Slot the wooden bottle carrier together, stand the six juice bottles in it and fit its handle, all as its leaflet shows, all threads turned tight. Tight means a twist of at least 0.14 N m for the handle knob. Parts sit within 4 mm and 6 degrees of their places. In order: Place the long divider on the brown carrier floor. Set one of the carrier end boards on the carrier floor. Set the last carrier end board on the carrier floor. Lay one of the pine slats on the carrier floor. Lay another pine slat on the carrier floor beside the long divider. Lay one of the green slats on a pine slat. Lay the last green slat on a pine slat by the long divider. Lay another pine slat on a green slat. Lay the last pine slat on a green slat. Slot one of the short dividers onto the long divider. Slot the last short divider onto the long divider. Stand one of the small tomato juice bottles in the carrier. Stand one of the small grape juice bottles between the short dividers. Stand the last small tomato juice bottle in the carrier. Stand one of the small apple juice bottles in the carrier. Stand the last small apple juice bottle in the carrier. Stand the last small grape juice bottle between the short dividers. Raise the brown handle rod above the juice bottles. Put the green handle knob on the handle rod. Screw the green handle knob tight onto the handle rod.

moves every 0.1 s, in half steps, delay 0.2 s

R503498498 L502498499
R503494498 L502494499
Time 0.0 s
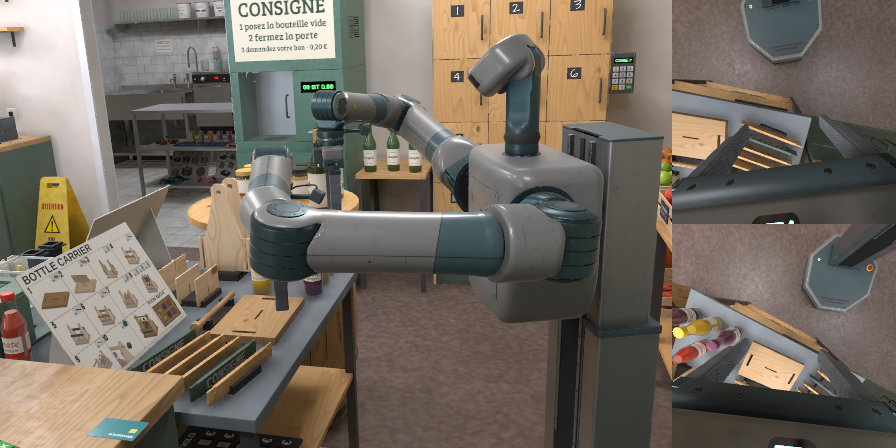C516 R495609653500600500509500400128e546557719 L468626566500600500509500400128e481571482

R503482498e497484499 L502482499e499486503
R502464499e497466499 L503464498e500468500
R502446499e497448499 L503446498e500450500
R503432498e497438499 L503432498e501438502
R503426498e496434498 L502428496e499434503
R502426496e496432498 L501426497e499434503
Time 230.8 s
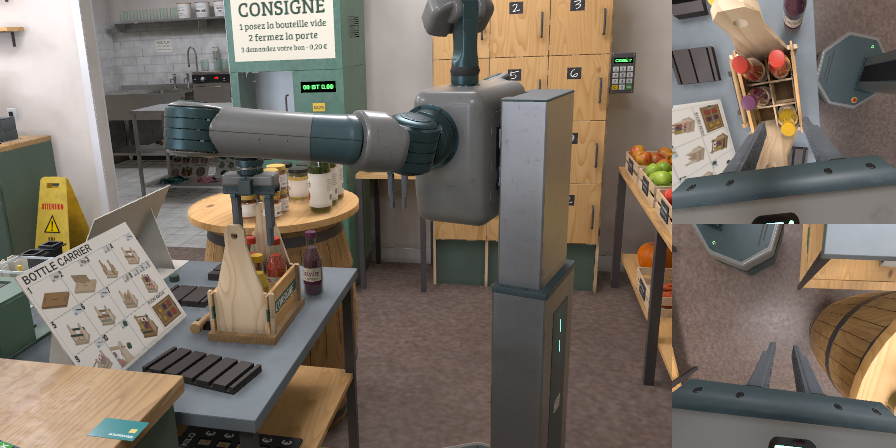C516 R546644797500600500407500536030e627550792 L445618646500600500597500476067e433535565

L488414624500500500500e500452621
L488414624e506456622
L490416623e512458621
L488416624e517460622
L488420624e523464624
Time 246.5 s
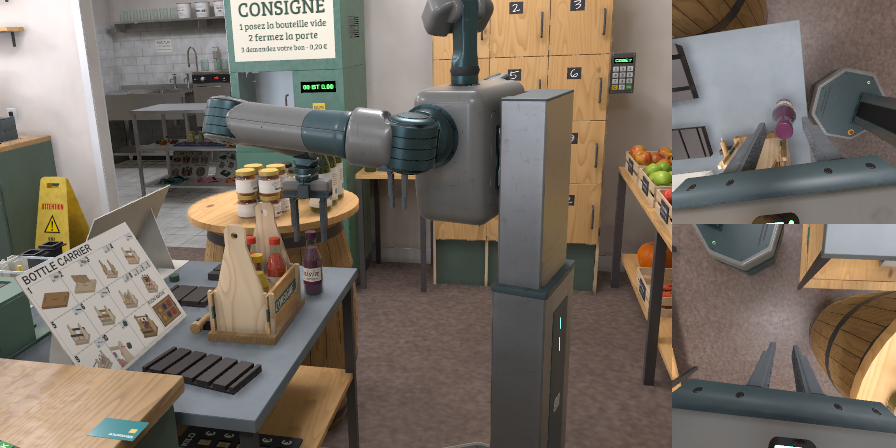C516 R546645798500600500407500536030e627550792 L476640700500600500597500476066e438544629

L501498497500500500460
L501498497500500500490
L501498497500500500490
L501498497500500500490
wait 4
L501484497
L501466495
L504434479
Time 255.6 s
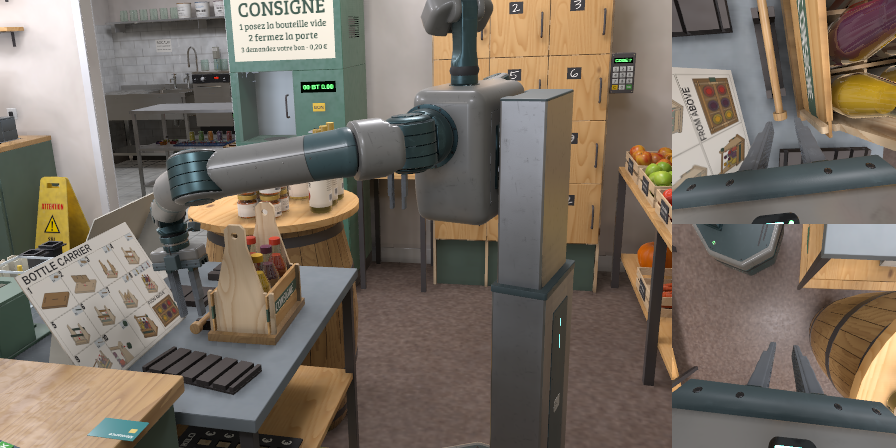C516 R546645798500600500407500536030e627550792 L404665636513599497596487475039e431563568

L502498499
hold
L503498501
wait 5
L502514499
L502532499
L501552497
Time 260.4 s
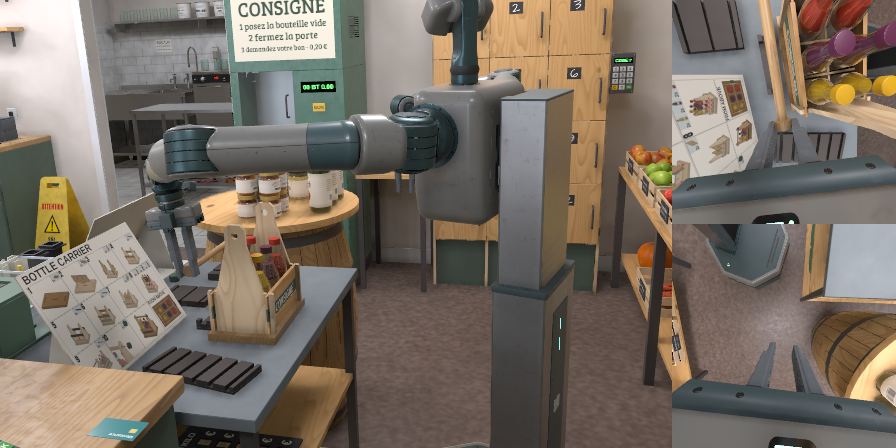C516 R549624771500600500407500536030e632546791 L404638635513599497596487475029e432551563

B505499534
B506499544
B508499552
B509498560
R501498497 B510498567
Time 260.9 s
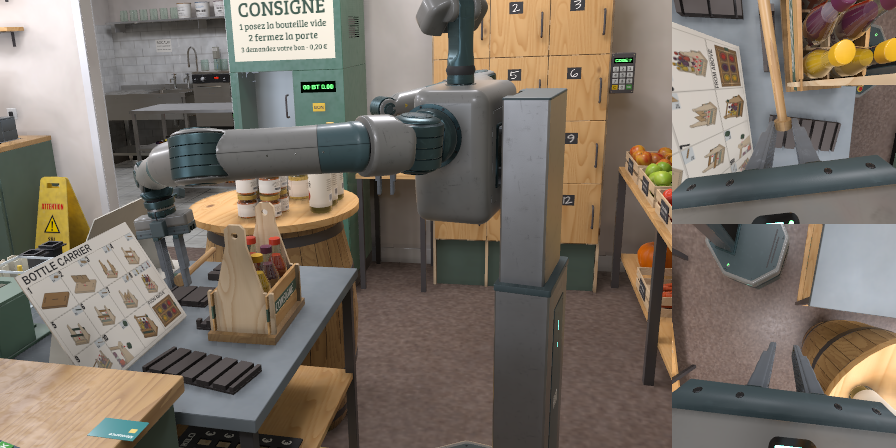C516 R528624767500600500403500523030e607546797 L403639613513599498598487489029e440551545

B511499574
B512499578
B512499581
B512498583
B512498584
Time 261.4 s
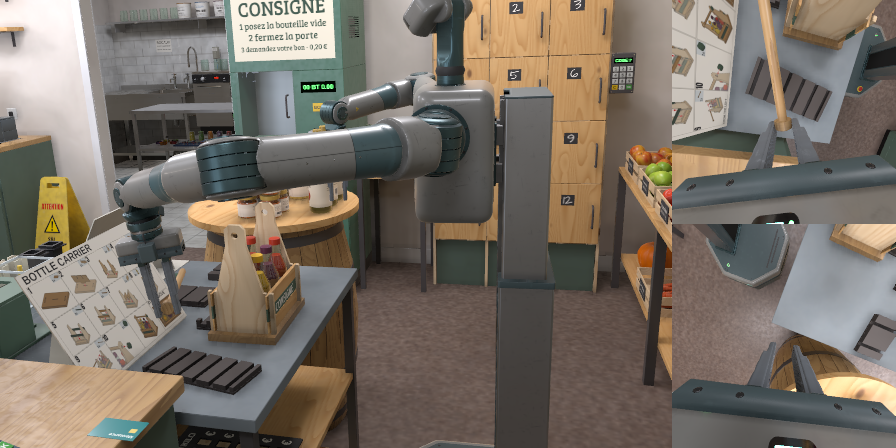C516 R488625751500600500400500496030e556546801 L408639568513599502598487515029e463551513

B512498583
B512499580
B511499577
B510499573
B510498567
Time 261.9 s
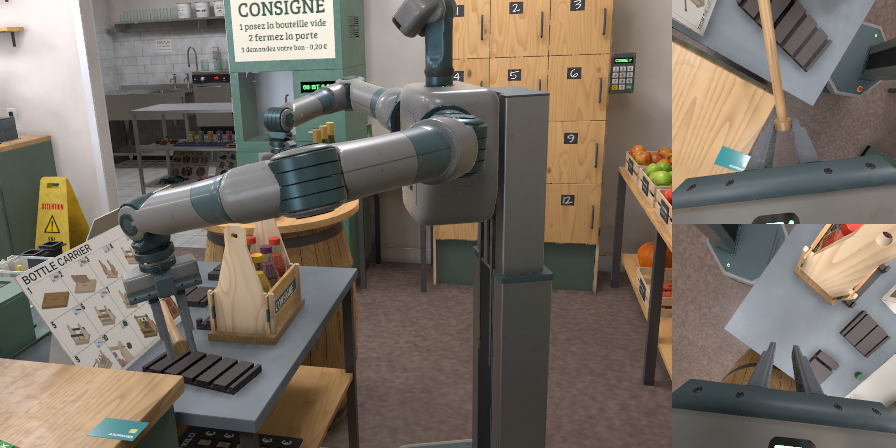C516 R451625721500600500406500467030e501546789 L429639523512599506589487543029e497551486

B509498560
B508499552
B506499543
B505499534
B503500524
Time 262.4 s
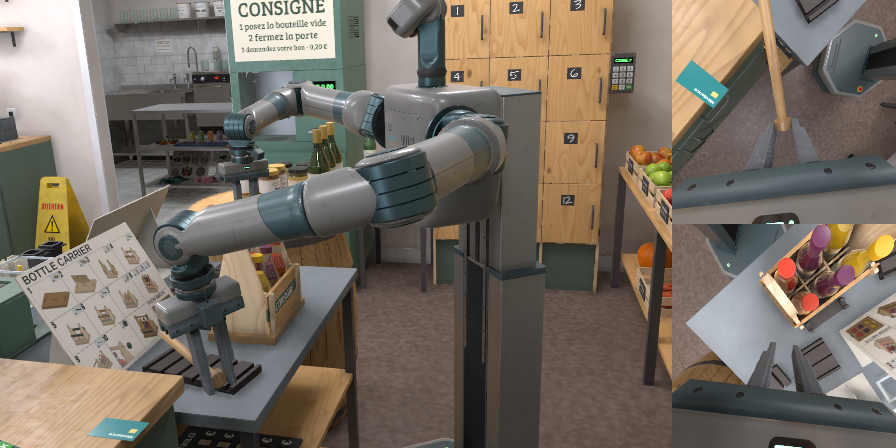C516 R431624694500600500415500448030e466546771 L450639496510599508578487561029e525551474

B502500513
hold
hold
hold
hold
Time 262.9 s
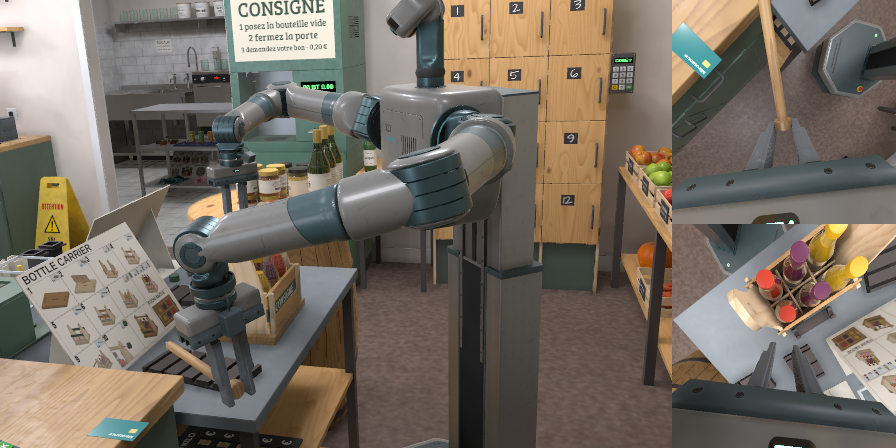C516 R428624688500600500417500444030e459546766 L456639491510599509575487565029e531551472

hold
R483510515500494500528
R462524534500486500500
R436540557500478500500
R419552574500472500500
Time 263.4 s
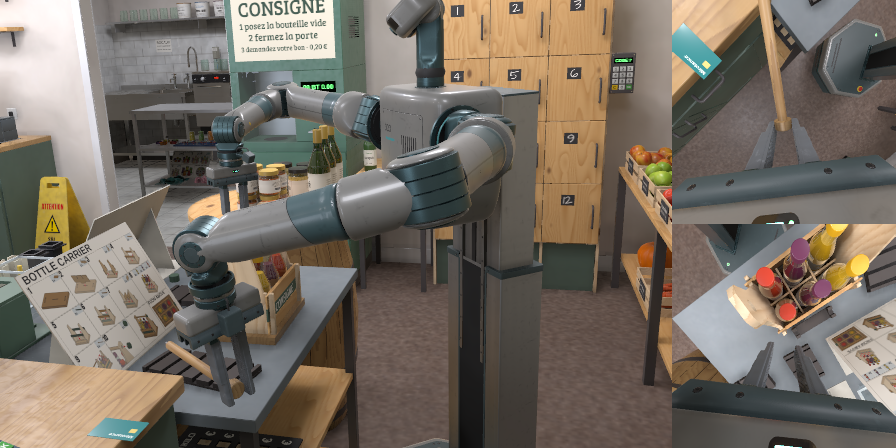C516 R425626690500600500419500442058e460547767 L456639491510599509575487564029e531551472

R408558583501468502500
R403562586501466502500
R401562587501464502500
R401564587501464502500e482504485
R399562588499464503500
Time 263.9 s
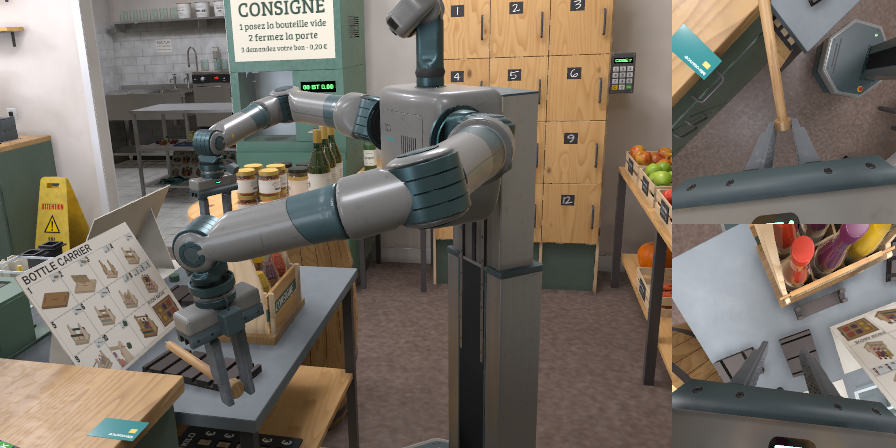C516 R408637705501600500432501426058e461551768 L456639491510599509575487564029e531551472

R399562588499464503500
R399562588499464503500
R399562588502464503500
R398562587502466503500
R398562587502466503500
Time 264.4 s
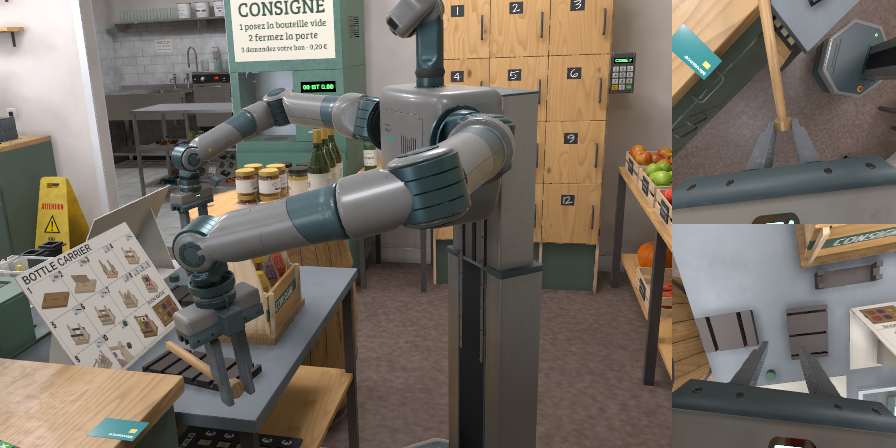C516 R388650722501600499452500412058e456552764 L456639491510599508575487564029e531551472

R398562587501466502500e431530432
R402562582501466502500e431538424
R426558563502474503500e442542434
R453552538502482503500e460540449
R478536518e476526468
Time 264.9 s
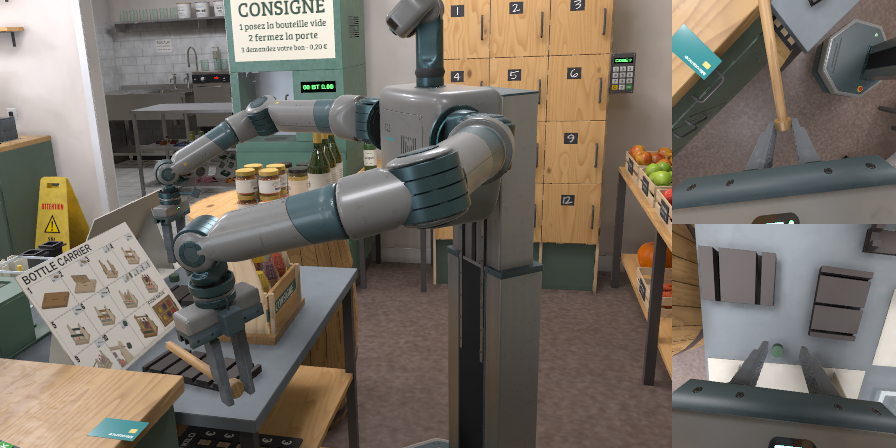C516 R369663739502600499473500404058e444558752 L456639491510599508575487564029e531551472

hold
hold
hold
hold
hold
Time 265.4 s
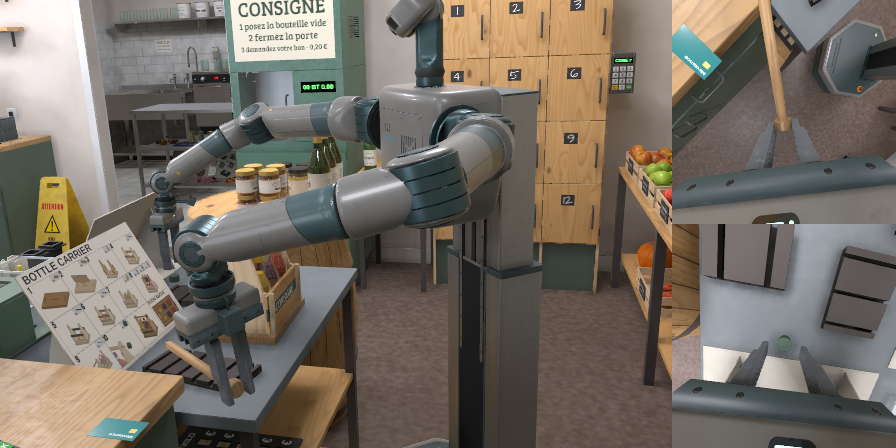C516 R366668741500600500477500403058e441561749 L456639491510599509575487564029e531550472

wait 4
R502512499
R502526499
R503546498
R503554498
R502550499
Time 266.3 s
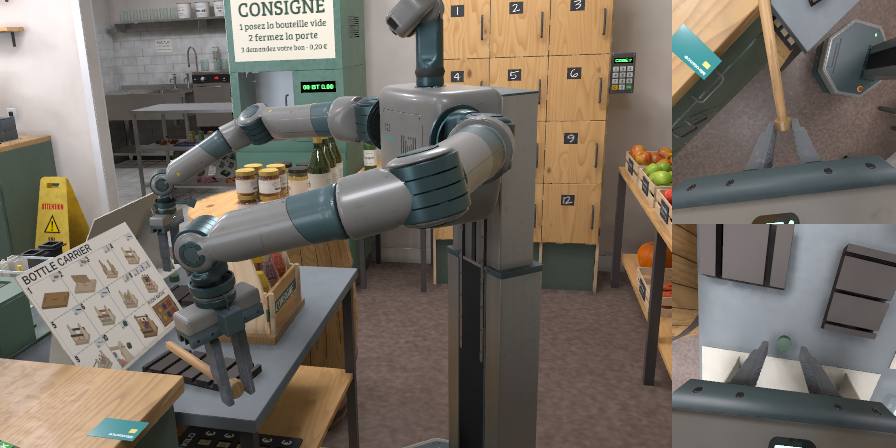C516 R366671741500600500477500403058e441563748 L456639491510599509575487564029e531550472

R502536499
R502520499
hold
hold
hold
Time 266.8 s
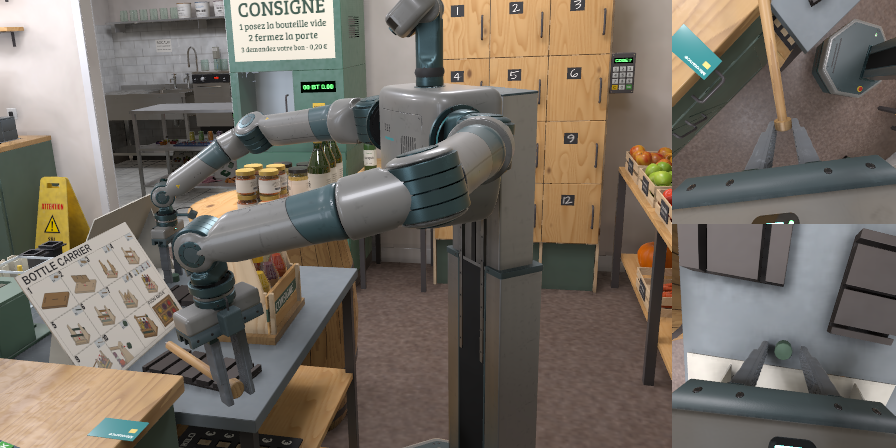C516 R365679741500600500477500403058e439568745 L456639491510599509575487564029e531550472

R503498501498500501460
R503498501498500501460
R503496501500500500460
R502496499500500500469
hold
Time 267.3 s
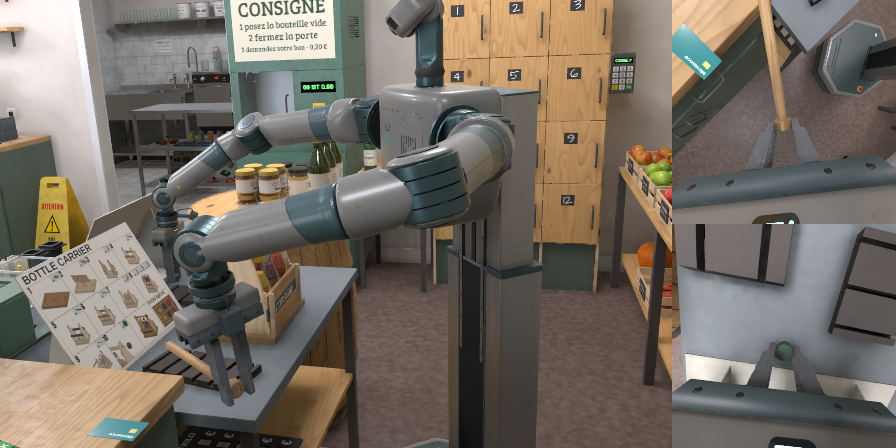C516 R365679741500600500477500403031e439568745 L456639491510599509575487564029e531550472

hold
hold
R503480498 L490490522499508503500
R506462499 L478482546499518503500
R522442489492506498500 L459470576498532504500
R540434481481510495500 L448464596498540504500
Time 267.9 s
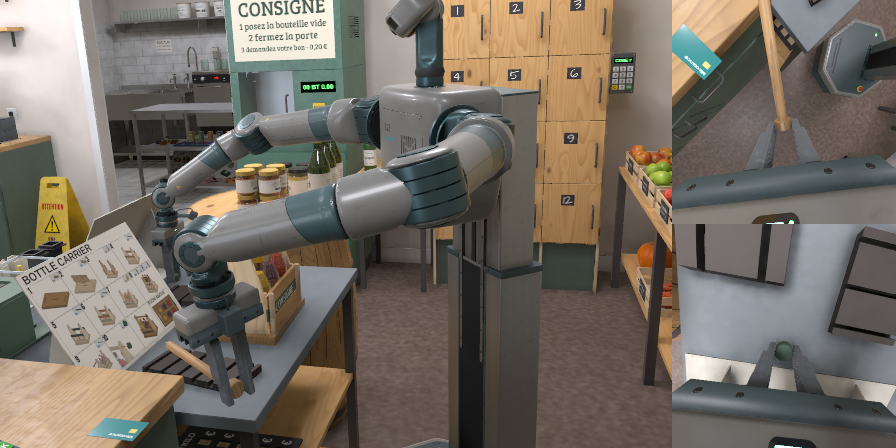C516 R365678741500600500477500403031e440567746 L455638492510599508576487563029e530550473

R560434468470516492500 L440460610497546507500
R577438461463518489500 L437458617497548507500
R586442453458520488500 L436456620498548508500e414474554
R590444451457522486500 L435456618500548507500
R589442449454522486500 L435456618500548507500
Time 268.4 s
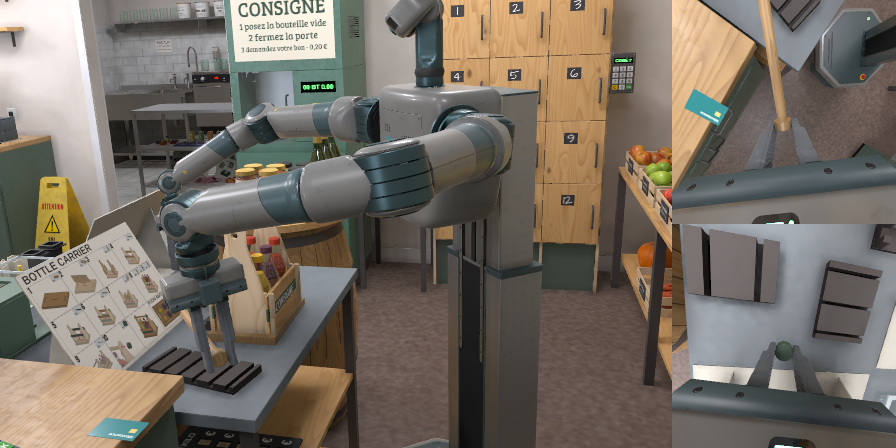C516 R374667736503599485469487406031e450561759 L444631512508600503591491540029e515546480

R590442451454522486500 L438458619500548507500
R591440450454522486500 L436458620500548507500
R590440451454522486500 L436456620501548509500
R590440451454522486500 L435456618502548508500
R588440452454522486500 L438456619502546508500
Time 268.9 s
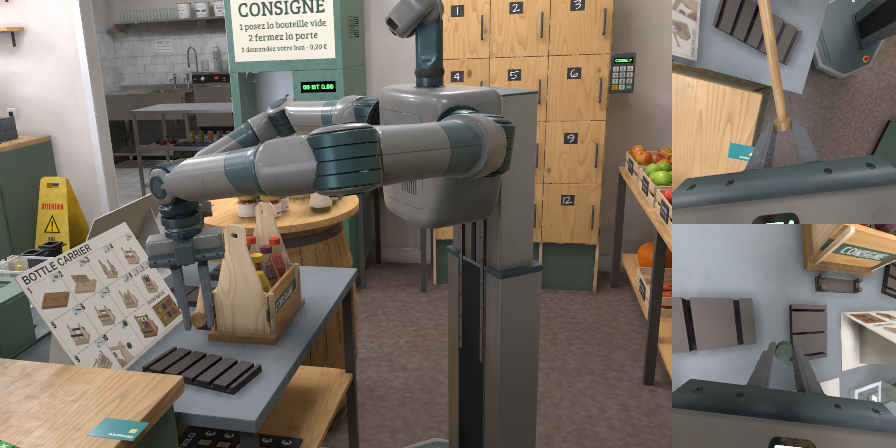C516 R391656727507590456453464419031e465559771 L431623535504600500600496508029e499542493

R588438452455522487500 L448462612501540506500e432480581
R586438453455524487500 L462470604501532506500e443482572
R586436453455524487500 L482480583500522504500e457488556
R587436455454522486500e581498531 L498490562
R585436456454522486500 L504494535
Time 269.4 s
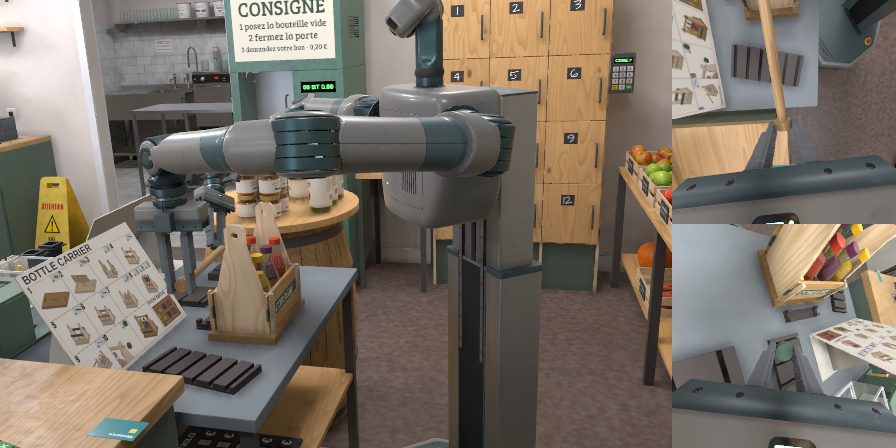C516 R408645718505572431438448441031e482557780 L420616557500600500598500480029e487538507

R585436456454522486500 L506498517
R584438457455522487500
R585438459455522487500
R583436460455522487500
R581436461455522487500
